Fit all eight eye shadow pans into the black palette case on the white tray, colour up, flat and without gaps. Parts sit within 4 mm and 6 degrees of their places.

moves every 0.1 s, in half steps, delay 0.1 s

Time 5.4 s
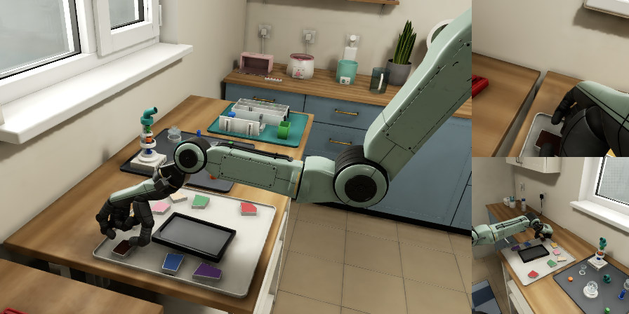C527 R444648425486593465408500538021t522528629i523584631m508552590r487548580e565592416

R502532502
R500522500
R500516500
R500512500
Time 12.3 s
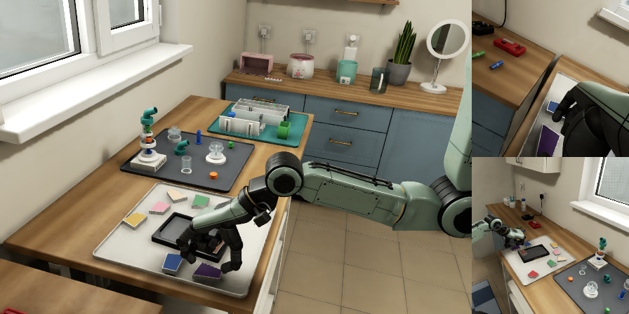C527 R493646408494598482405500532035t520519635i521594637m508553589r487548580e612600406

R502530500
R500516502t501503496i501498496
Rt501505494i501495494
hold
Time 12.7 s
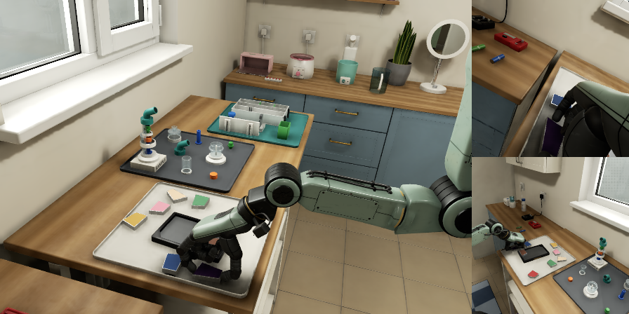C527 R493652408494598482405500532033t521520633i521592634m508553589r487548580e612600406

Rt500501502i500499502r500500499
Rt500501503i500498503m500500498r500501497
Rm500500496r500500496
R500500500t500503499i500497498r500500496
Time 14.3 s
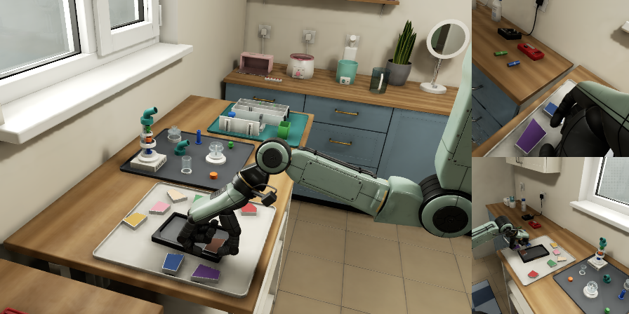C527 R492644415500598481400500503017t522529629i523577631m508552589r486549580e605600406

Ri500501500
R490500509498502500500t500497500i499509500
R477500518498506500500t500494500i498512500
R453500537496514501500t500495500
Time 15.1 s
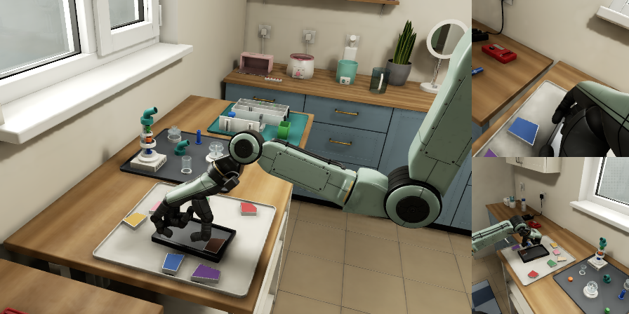C527 R474644429495596474402501521024t522526629i522587631m508552589r486549580e590599411

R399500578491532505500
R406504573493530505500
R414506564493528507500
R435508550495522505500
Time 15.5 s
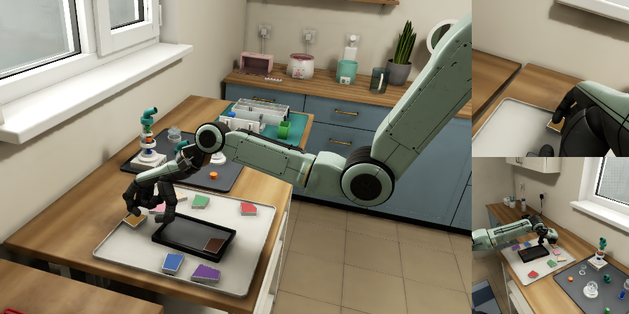C527 R452644445486594468409501542024t522526629i522587631m508552589r486549580e571594420

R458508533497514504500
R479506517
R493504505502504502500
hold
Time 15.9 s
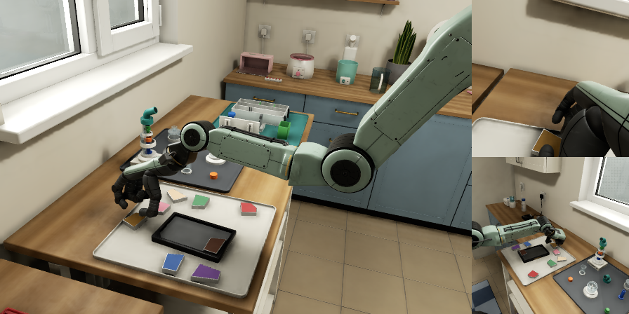C527 R444645452482593467414501550024t522526629i522587631m508552589r486549580e561590425

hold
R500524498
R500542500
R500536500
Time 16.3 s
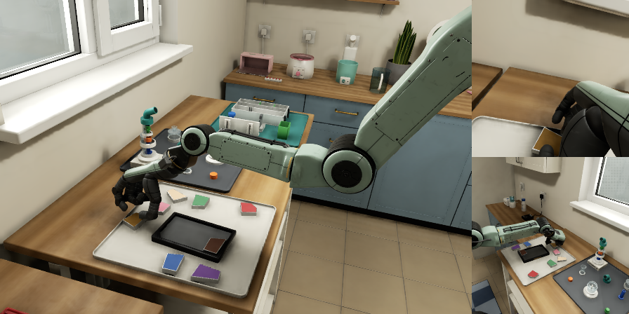C527 R444649451481593468414500551024t522526629i522587631m508552589r486549580e562590425

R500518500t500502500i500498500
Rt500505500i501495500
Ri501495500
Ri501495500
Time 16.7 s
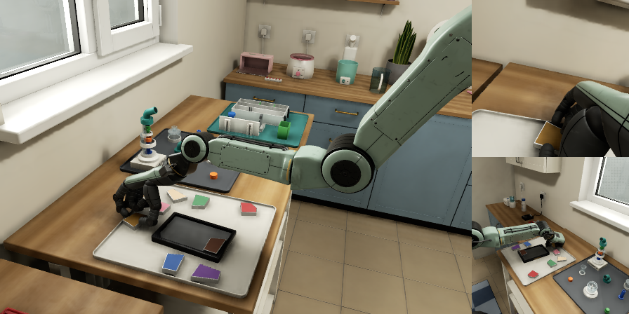C527 R444652451481593468414500551020t522529629i523583631m508552589r486549580e561590425

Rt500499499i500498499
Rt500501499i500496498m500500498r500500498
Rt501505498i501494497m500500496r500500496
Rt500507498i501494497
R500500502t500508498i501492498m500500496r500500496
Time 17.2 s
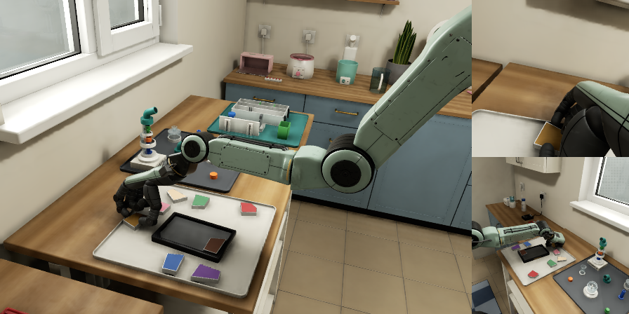C527 R444652451481593468414500551020t523529629i523582630m508553587r486549578e561590425

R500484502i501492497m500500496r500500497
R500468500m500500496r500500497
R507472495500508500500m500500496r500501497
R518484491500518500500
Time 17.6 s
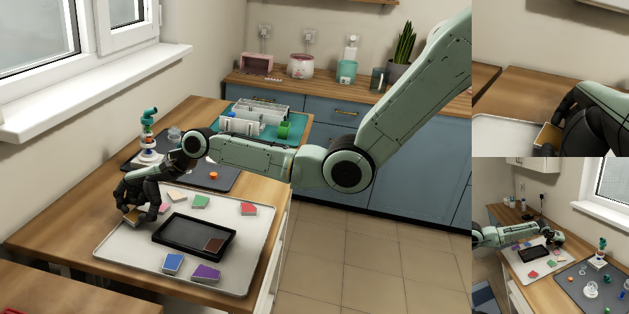C527 R444648451481593468414500551019t522529629i523582631m508553582r487549574e562590424

R531494485500530498500m500500496r500501497
R538496480500540500500
R542498477500546500500m500501497r500501497
R542502477500546500500
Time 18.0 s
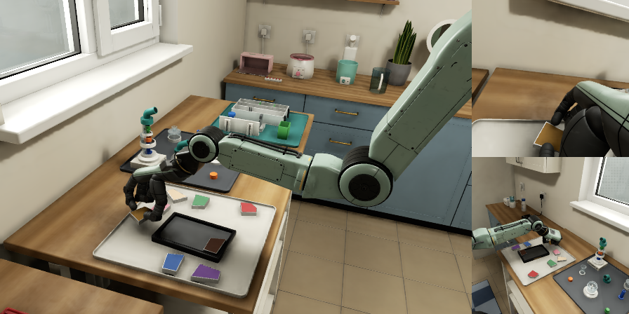C527 R450645449474593473427500569019t522529629i523582631m508553578r486550570e571594418

R542504477500546500500
R545504475500548498500
R545502475500550498500r500501499
R547502474500552500500
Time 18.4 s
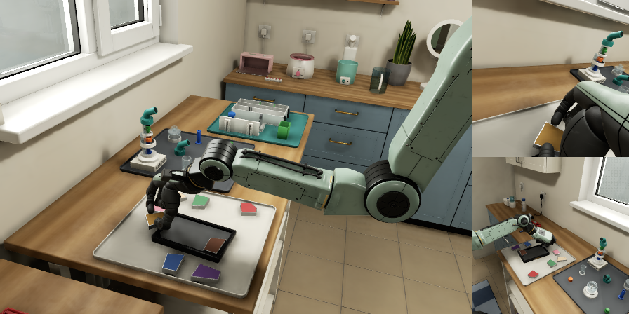C527 R459645444466593484457500590020t522529629i523582631m508554576r486551568e580598411

R551504472500556500500
R552504470500560498500
R554506469500562498500
R552506468498560498500
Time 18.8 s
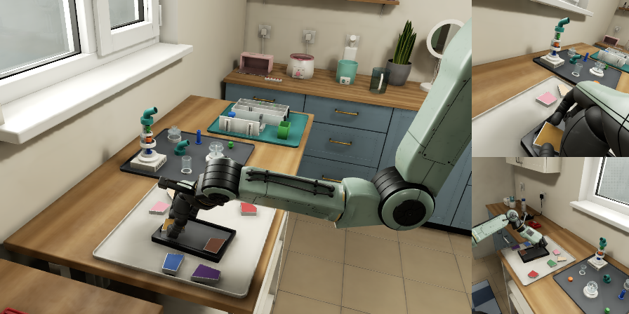C527 R470644439462592500499500600020t522529629i523582631m508554576r486552567e583598407

R547504472498556498500
R539506476499546496500
R527508484499532496500
R514506490498518498500
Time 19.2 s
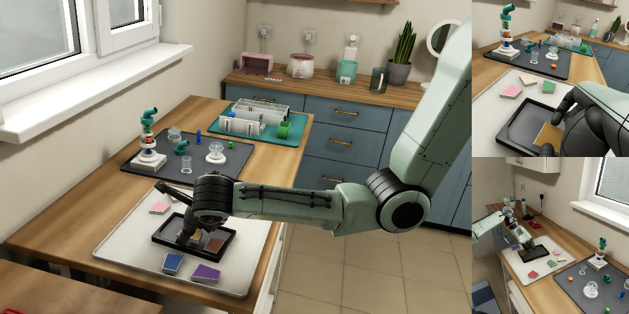C527 R481645433465592515540500592020t522529629i523582631m508554576r486552567e578597404

hold
R500504500500502498500
hold
hold
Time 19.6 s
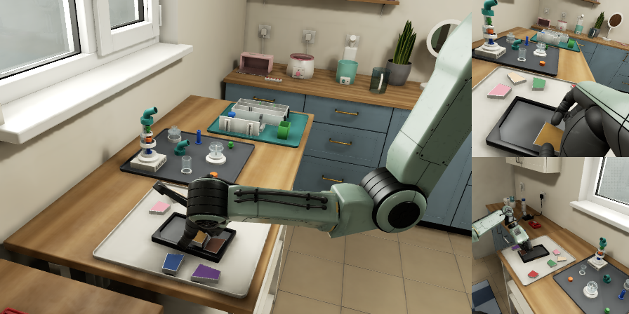C527 R483645432467593518547500588020t522529629i523582631m508554576r486552567e577597404

hold
R500504500498498500500
R500506502
R500510502500498500500
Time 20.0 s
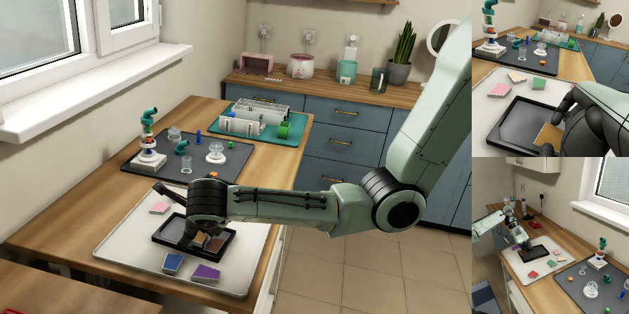C527 R483646432467593517547500588020t522529629i523582631m508554576r486552567e576597404

R500512500
R502510500
R502506500
R502508500
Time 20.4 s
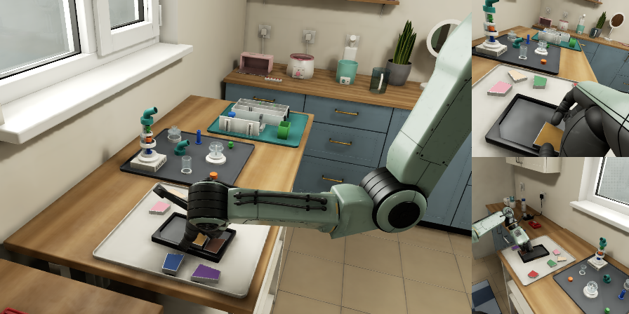C527 R483648433467593517546500589020t522529629i523582631m508554576r486552567e577597404

R502510498
R503510496
R501510496t500506497i501494498
Rt500502499i500498499
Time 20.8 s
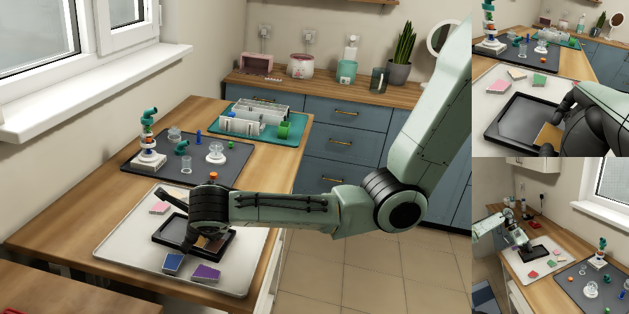C527 R484649432467593517546500589020t522529629i523582631m508554576r486552567e577597404

R500504498t500499500i500500499
Ri500501500
Rt500498500
Rt500498500i500501500
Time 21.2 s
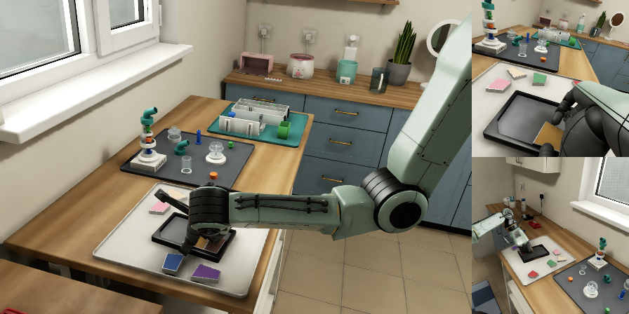C527 R484650432467593517546500589021t522528629i523583631m508554576r486552567e577597404

Rt500497500i500503500m500499503r500499503
Rt500499500m500500507r500497507
Rm500500507r500497508
R500500500m500500507r500498508
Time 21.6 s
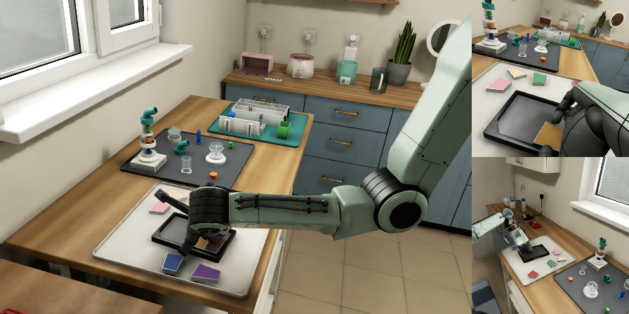C527 R484650432467593517546500589024t522526629i523586631m508553581r487549572e577597404

R500496500m500499506
R500488500m500499505r500500503
R503480492500498498500t500502500i500498500m500500503r500500502
R514480456496488489500t500503499i500497499r500500501
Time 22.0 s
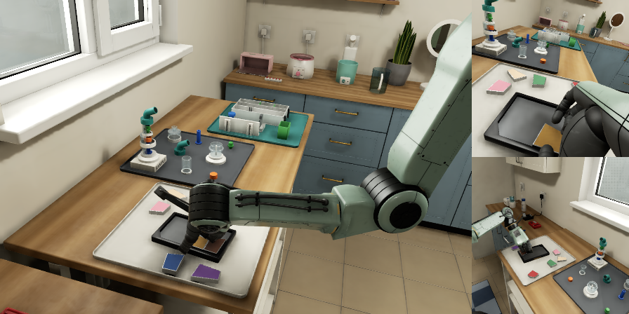C527 R484647432467593517546500589024t522526629i523586631m508552589r487548579e577597404

R525488415491476480500t500501500i500498500
R529496399492472478500t500501500
R526504407492474478500
R514506443494484487500
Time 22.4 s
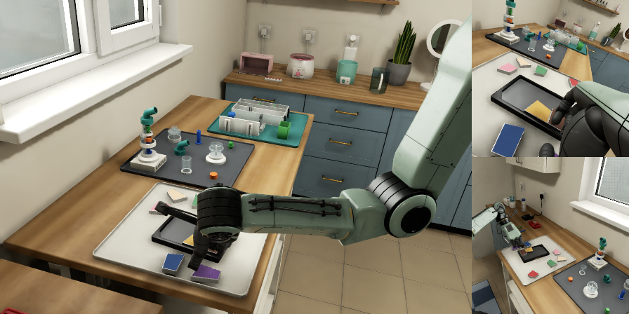C527 R489645416476597509532499595021t522528629i523584631m508553589r487548579e580597401

R503504480
hold
hold
R500524502
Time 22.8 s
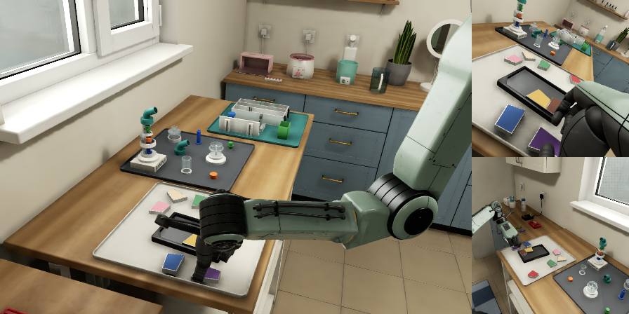C527 R491645409481598505526500597020t522529629i523584631m508553589r487548579e580597400

R499544504
R499536504500502500500
R500516502t500501500i500498500
R498506500t500504500i501495500
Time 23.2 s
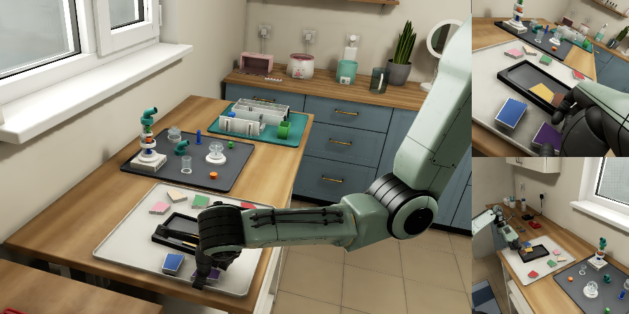C527 R491652409482598505526500596020t522529629i523584631m508553589r487548579e580597400

Rt500504500i501495500
Rt500504500i501495500
Rt500500499i500498499
Rt500503498i500495497m500500498r500500498
Rt501506497i501493496m500500496r500500496
hold
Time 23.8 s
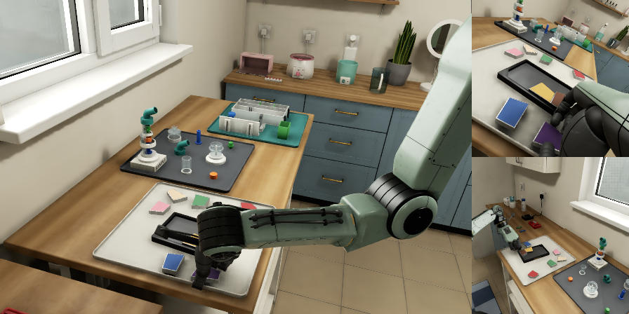C527 R491652409481598505526500596017t522530629i523580631m508553589r487548579e580597400

R500500500t501508497i502492497m500500496r500500496
R500484500m500500496r500500497
R500468502500498500500m500500496r500500497
R501472506500492500500i501491497m500500496r500501497
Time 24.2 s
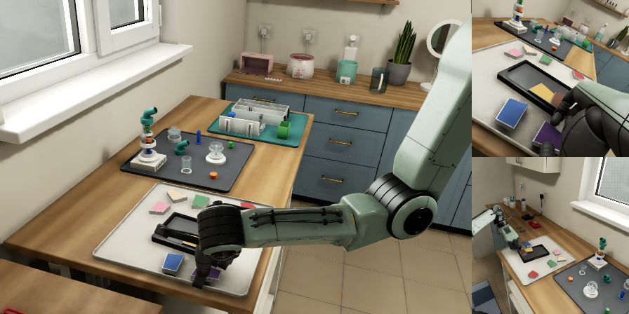C527 R491650409482598505527500596017t522531629i524581631m508553583r487548574e580597400

R502484514500484500500
R499490528500470500500m500500496r500501497
R498494538500458500500
R497498544500450500500m500501497r500501497
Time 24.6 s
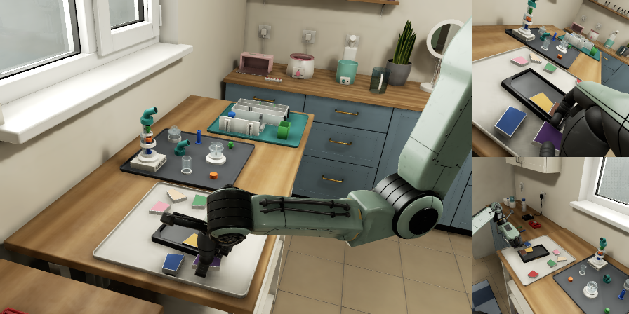C527 R491645412481598502513500599016t522531629i523580631m508553579r487549571e585598402

R498502548502444500500
R498502548502442502500
R498502548500444502500r500502499
R498502546500448502500
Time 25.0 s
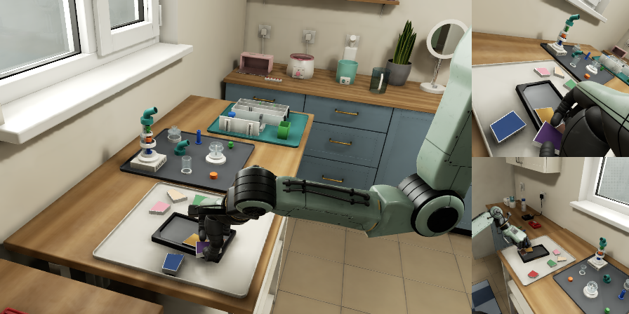C527 R490645421483598496477500597017t522531629i523580631m508554576r486550568e598600406

R497502544502450502500
R495502540502452502500
R498504538500456502500
R498502538500458502500
